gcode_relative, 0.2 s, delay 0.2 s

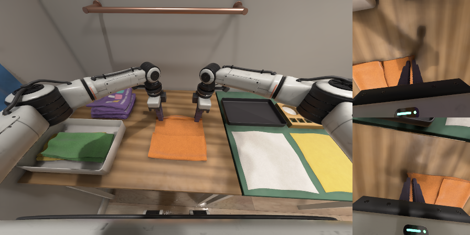R 547 -108 796, 1 6 -100, -100 5 -1, 8. L 554 83 796, 0 -6 -100, 100 -4 1, 8. Base. Head 0 50. Camera 146 0 1280, 64 0 -76, 0 -100 0

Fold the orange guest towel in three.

T1 G91 G1 X-1.8 Y-0.7 Z0.3 A0.0 B0.0 C0.0 S5.5
T2 G91 G1 X-1.8 Y-0.3 Z0.0 A0.0 B0.0 C0.0 S4.8
